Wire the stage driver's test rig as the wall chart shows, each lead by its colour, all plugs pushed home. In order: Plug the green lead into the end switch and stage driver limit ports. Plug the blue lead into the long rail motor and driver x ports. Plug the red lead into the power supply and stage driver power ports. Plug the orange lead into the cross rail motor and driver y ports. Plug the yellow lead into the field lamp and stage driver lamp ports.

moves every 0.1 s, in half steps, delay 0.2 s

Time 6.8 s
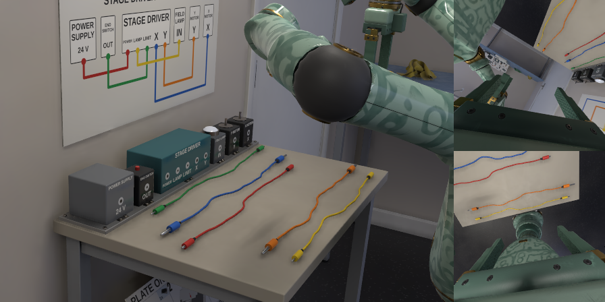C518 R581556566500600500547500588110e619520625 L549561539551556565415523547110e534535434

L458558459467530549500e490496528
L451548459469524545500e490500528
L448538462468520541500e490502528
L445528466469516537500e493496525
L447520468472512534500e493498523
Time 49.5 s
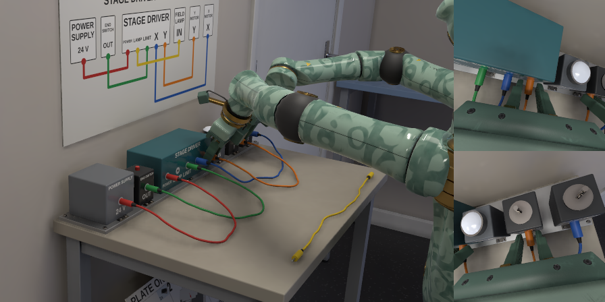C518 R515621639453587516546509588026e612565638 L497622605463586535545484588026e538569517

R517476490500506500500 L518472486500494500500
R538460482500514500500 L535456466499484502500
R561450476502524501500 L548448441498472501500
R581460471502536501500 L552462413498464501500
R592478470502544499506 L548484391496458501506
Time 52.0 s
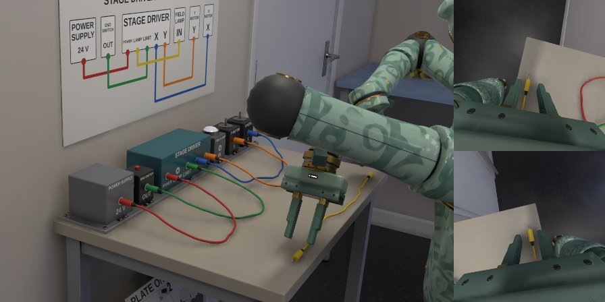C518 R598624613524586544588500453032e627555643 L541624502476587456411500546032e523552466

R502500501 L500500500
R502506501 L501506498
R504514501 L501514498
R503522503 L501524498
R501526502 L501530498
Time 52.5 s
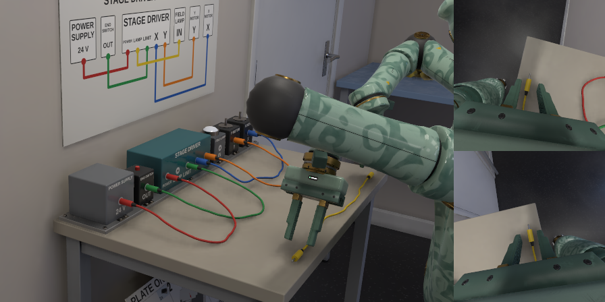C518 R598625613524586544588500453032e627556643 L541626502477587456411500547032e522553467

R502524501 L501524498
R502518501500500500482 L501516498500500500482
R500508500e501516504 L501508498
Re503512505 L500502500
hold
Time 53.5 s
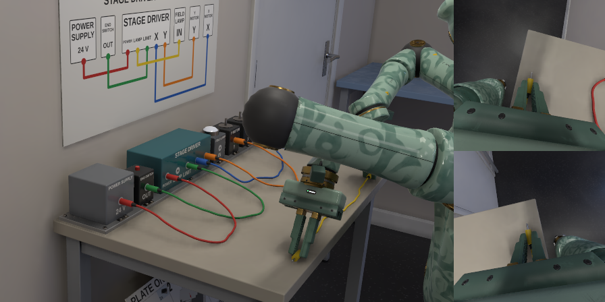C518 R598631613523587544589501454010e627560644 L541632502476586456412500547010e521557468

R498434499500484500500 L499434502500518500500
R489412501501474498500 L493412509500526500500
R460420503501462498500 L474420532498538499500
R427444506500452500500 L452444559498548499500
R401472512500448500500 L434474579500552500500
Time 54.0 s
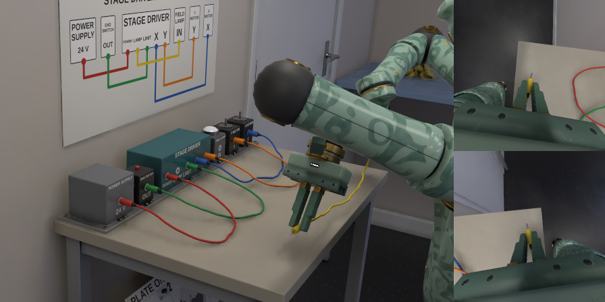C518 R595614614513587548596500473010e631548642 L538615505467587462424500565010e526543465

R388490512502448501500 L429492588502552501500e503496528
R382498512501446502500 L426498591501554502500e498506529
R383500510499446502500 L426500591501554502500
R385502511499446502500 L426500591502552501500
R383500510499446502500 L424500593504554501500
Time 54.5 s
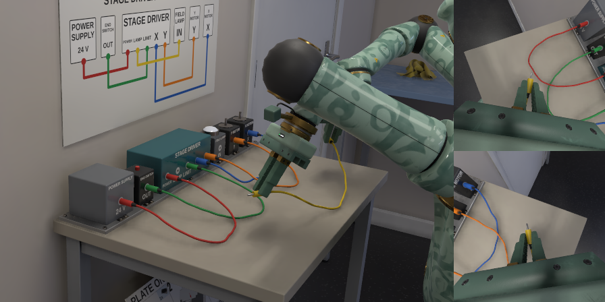C518 R565610617490587549597499523010e623545637 L519611529453587482465501594010e528540473

R383500510499446502500 L424502593504554501500
R385502511499446502500 L426502591502552501500
R387504512499446502500 L428502592502552501500
R390506513499448504500 L430504586504552501500
R407516513499454504500 L437516569504548501500
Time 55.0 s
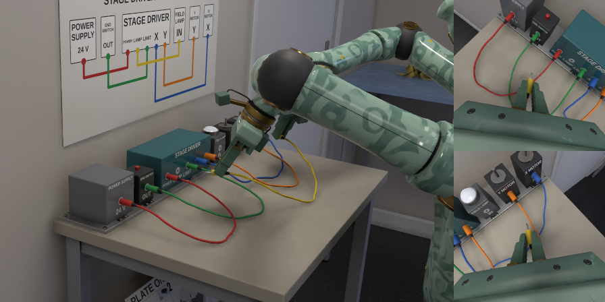C518 R533610620468587537574499567010e613550634 L498611554451587506513500599010e526546481

R429526515501460502500 L447528549504542501500
R453528514501468502500 L462530531502530501500
R474526511499480502500 L477526516502520501500
R490514506499490502500 L492514506502510501500
hold
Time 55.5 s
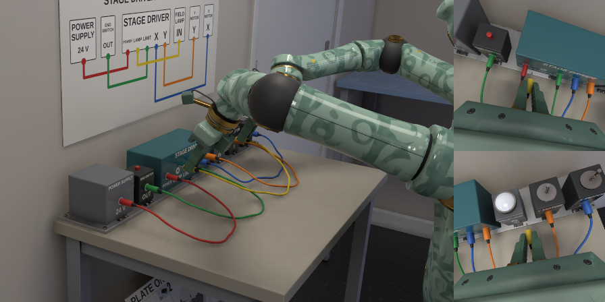C518 R515616624456587524548500588010e608558633 L485617567456587524546499589010e524556484

R502500499 L501500498500500500500
hold
hold
hold
L502498499
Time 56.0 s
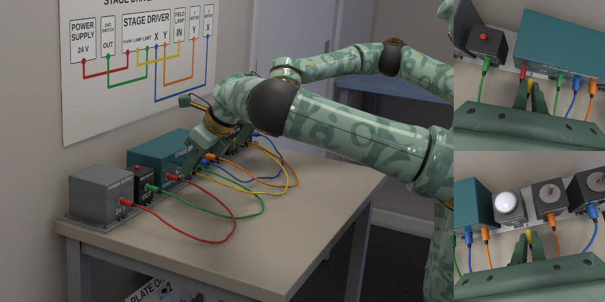C518 R515617624455586523546500589010e608559633 L485618567457587525547499588010e524557484

R497500495 L503500503
R493506488 L505506512
R486512482 L509512519
R484514477 L509514526
R483512479 L506512524
R483508487 L501508519
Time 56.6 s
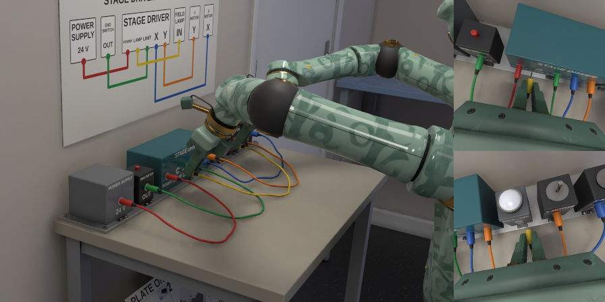C518 R512619621456587523547500588010e605560632 L486620570457587524547499588010e524558487

R487504494 L496504513
R489500501 L493500509
R490500506 L490498506
R488500505 L488498507
R486498506 L483500508
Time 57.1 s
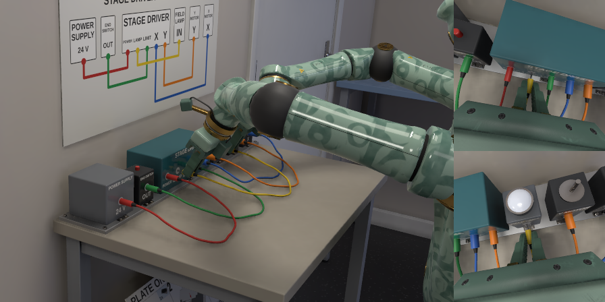C518 R508620619456587523547500589010e601561629 L485622575457587524547498588010e525560492

R483498510 L483500510
R480498511 L482500512
R478498512 L478500512
R478500512 L478500512
R483500510 L485500510
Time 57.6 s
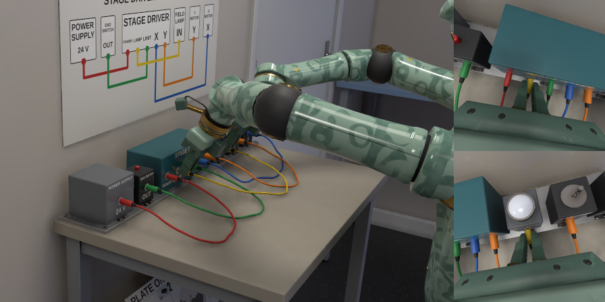C518 R506620621457588522547500588010e598563626 L482622576457587523546499589010e526562495

hold
hold
R493498504501500502500 L493498504501502502500
R500498500500500500512 L502498499500500500513
R501498498
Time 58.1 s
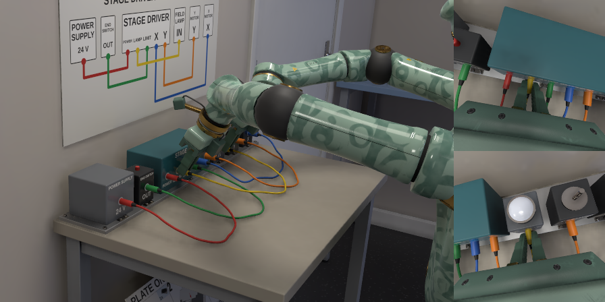C518 R506620621457588523547500588011e598563626 L482622576458588523547499588010e526562496

L502498499
R502498499
R504496499 L503496497
R509486496 L507488496
R519472491 L517472490
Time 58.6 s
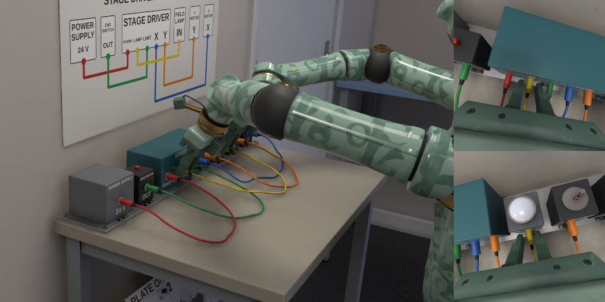C518 R506620621457588523547500588023e599562626 L483622576458588523546499589023e526561495

R538450484 L536450477
R557434481 L550432462
R577428484 L557426445
R588430490498500499527 L558430435500500500527
R587434493 L555436432e504454426
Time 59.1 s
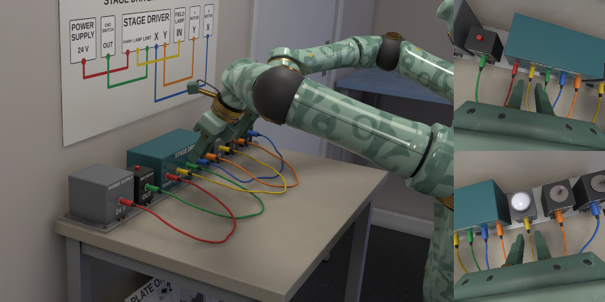C518 R518606617457587523547500588023e609552632 L493608568457587523546499589023e526549484

R581442494e563472526 L551442436e506464433
R560458494 L538458453
R536474498 L523476471
R516488501 L510488488
hold
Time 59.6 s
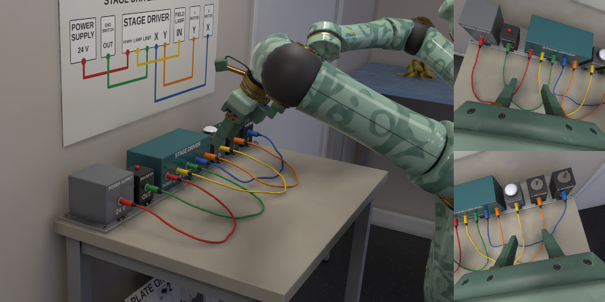C518 R536593615457587522547501588050e624545638 L504595553457587524547499589050e527540468

L501498498
hold
hold
hold
hold
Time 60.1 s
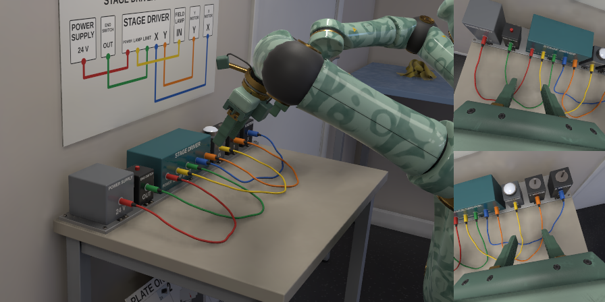C518 R537593616457588522547500588050e624544638 L504594553458588523546499589050e527540468

hold
hold
hold
hold
hold
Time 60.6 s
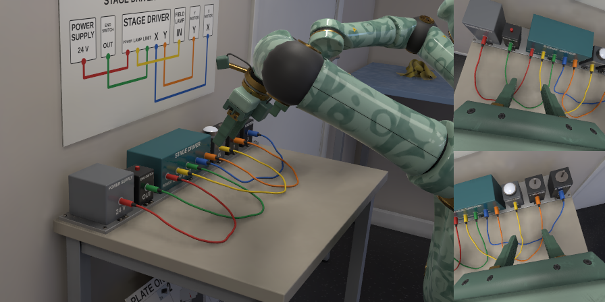C518 R537593616457588522547500588050e624544638 L504594553458588523546499589050e527540468

done
